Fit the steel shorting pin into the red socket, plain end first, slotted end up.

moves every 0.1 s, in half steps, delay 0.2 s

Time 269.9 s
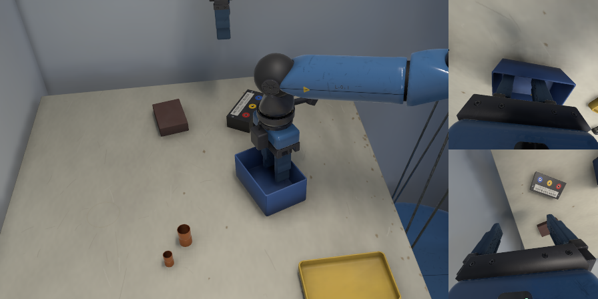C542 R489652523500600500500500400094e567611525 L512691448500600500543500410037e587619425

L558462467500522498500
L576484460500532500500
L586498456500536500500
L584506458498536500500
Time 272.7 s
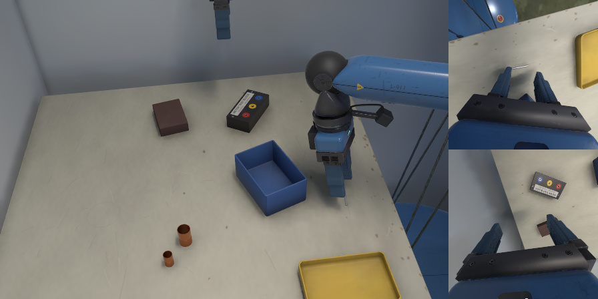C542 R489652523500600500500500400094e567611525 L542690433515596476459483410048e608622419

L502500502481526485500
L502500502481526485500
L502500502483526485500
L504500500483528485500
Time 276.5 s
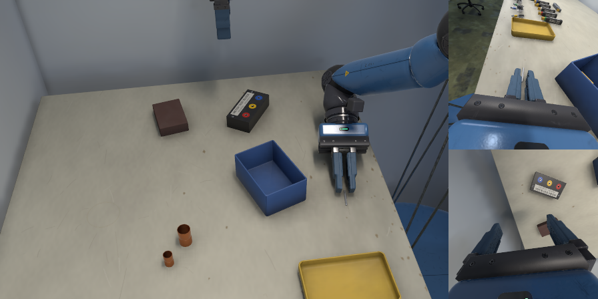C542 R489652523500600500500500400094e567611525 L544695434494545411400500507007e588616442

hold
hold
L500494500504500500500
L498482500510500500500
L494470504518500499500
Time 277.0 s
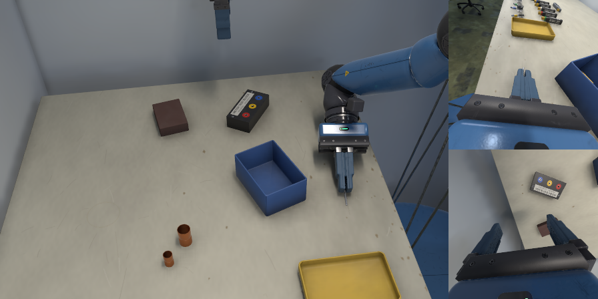C542 R489652524500600500500500400094e567611525 L544695435494545411400500507003e588616442

L491462510526500499500
L487460515530498499500
L485460517534498498500
L481462519534498498500
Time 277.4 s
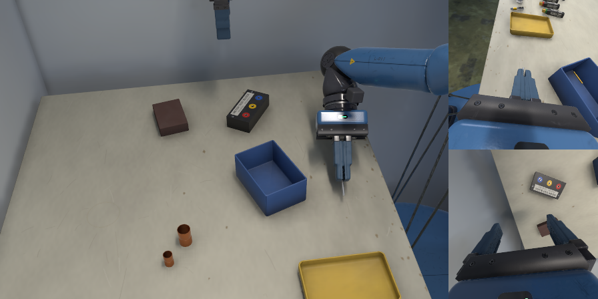C542 R489652523500600500500500400094e567611525 L543688436495560420400500507003e596619433

L479464521534500500500
L472470531536500500500
L464476542536498498500
L457480552534498498500
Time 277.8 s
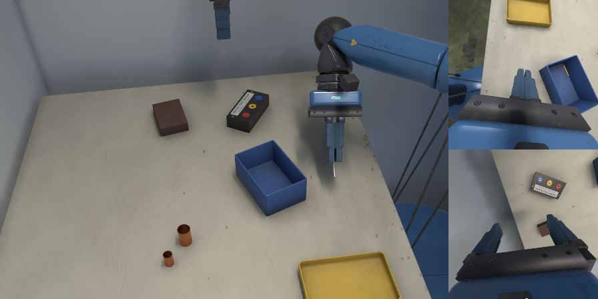C542 R489652523500600500500500400094e567611525 L538680441496579439400499506003e601621426

L455482556536500498500
L455484556536500498500
L455486554536498500500
L453490556536498500500
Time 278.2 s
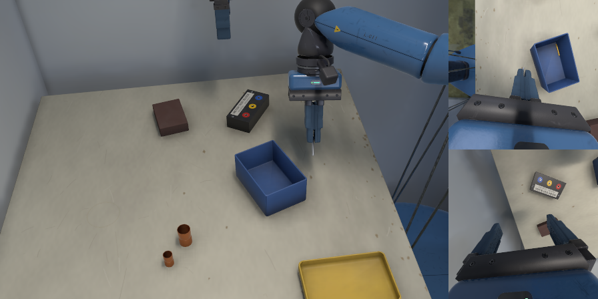C542 R489652523500600500500500400094e567611525 L529676453497593462400499504003e596620428

L453492558538498498500
L451498558538498498500
L449502561536500500500
L449504563536500500500
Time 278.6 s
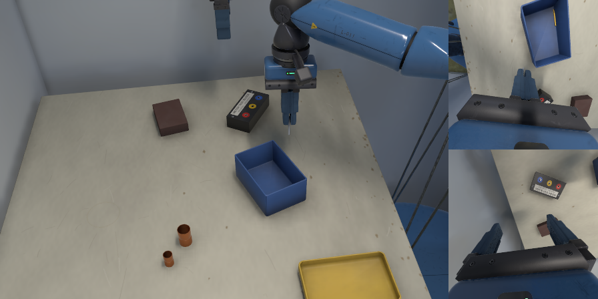C542 R489652523500600500500500400094e567611525 L518674465499599489400499502003e589618431

L451504560536498498500
L455506556536498498500
L457508552538498500500
L466514542536500500500
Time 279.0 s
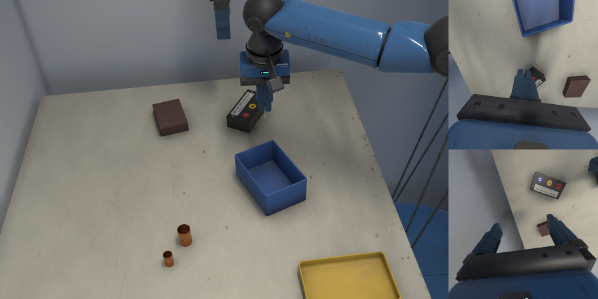C542 R489652523500600500500500400094e567611525 L507675479500599516400500501003e580615433

L473516529532500498500
L483518517524498499500
L490518508516498501500
L498514504
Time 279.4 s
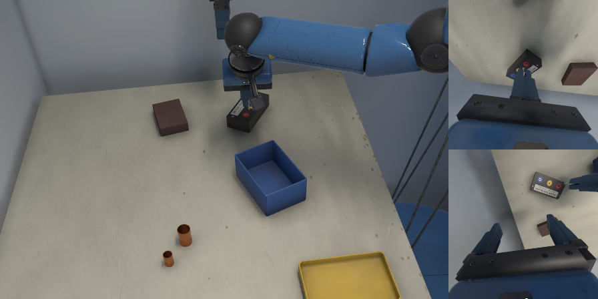C542 R489652523500600500500500400094e567611525 L499678487501591541400500501003e573613433

hold
hold
hold
hold
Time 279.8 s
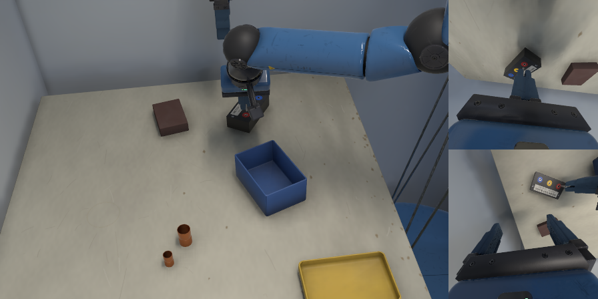C542 R489652523500600500500500400094e567611525 L499680488500589545400500500003e572612433

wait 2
L500502500
L498506502
L498508502500500498500
L498508502
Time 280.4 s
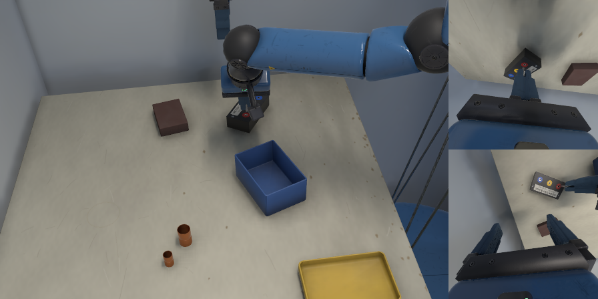C542 R489652523500600500500500400094e567611525 L499681488500589545400500500003e572612433

L498508500
L500508500
L500508500
L500506500
